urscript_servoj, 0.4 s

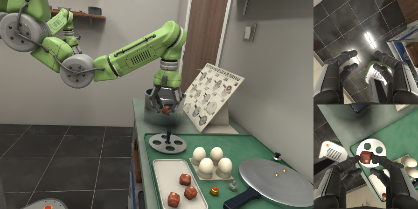R joints 39 -15 58 78 111 165 133, 401 -422 150, 10 4 -99, 45 -89 0, 24, tips 18 -19 147, 18 21 146, -18 18 146, -18 -19 146. L joints 33 -18 81 55 132 135 -153, 465 436 193, 19 7 -98, 33 -94 0, 40, tips 18 28 147, 18 -28 146, -18 -28 146, -18 28 146. Torso joints 787. Base. Camera -147 -869 409, 70 63 -33, 69 -72 10
servoj([0.6741, -0.2652, 1.0202, 1.3623, 1.9377, 2.8796, 2.3149]) # right
rq_move(207) # right
set_thumb([0.018, -0.019, 0.147]) # right
set_index([0.018, 0.021, 0.146]) # right
set_middle([-0.018, 0.018, 0.146]) # right
set_ring([-0.018, -0.019, 0.146]) # right
servoj([0.5816, -0.3157, 1.4118, 0.9636, 2.3100, 2.3563, -2.6733]) # left
rq_move(175) # left
set_thumb([0.018, 0.028, 0.147]) # left
set_index([0.018, -0.028, 0.146]) # left
set_middle([-0.018, -0.028, 0.146]) # left
set_ring([-0.018, 0.028, 0.146]) # left
set_torso([0.787])
set_base([0.000, 0.000, 0.0000])

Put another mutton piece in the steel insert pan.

servoj([0.4170, -0.1421, 1.1134, 1.1347, 1.9789, 2.8744, 2.1941]) # right
rq_move(238) # right
set_thumb([0.018, -0.017, 0.147]) # right
set_index([0.018, 0.018, 0.146]) # right
set_ring([-0.018, -0.018, 0.146]) # right
rq_move(174) # left
set_index([0.018, -0.028, 0.147]) # left
set_middle([-0.018, -0.028, 0.147]) # left
set_ring([-0.018, 0.028, 0.147]) # left
set_base([0.000, 0.000, 0.0001])
